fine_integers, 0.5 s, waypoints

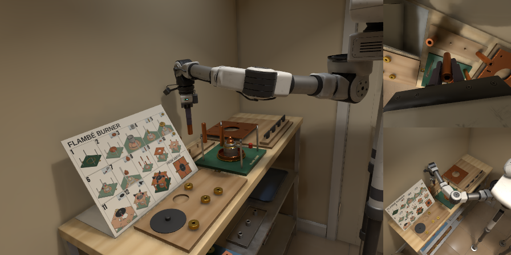R 797 186 169, 1 0 -100, 55 -84 0, 21. Base. Camera 176 1033 482, 56 -77 -31, -82 -56 -10
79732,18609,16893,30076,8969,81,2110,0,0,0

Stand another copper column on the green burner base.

71616,22468,23314,30067,8969,11,0,2,2,0
